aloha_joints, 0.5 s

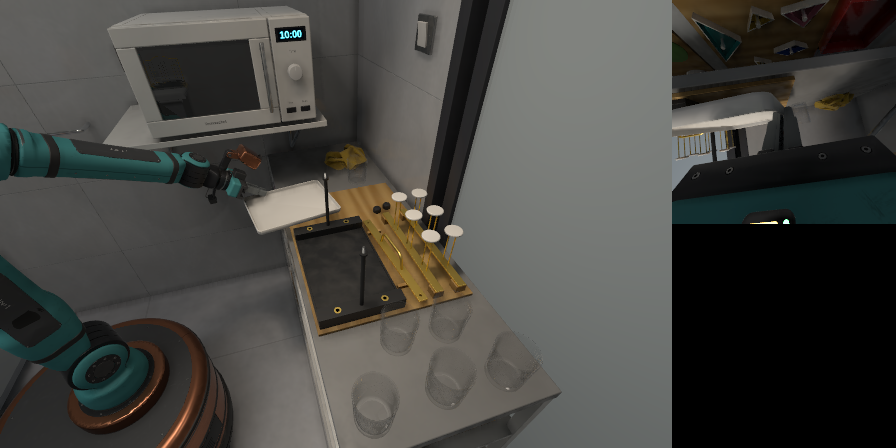R joints -23 -10 130 -70 24 85, 649 154 866, 81 -8 -58, 9 100 -1, 2. Base. Camera 421 -724 1420, 39 67 -63, 85 -52 -3
[-0.397, -0.172, 2.270, -1.227, 0.420, 1.485, 0.02, 0.000, 0.000, 0.000]

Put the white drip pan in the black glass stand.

[-0.299, -0.358, 2.393, -0.628, 0.235, 0.707, 0.00, 0.000, 0.000, 0.000]
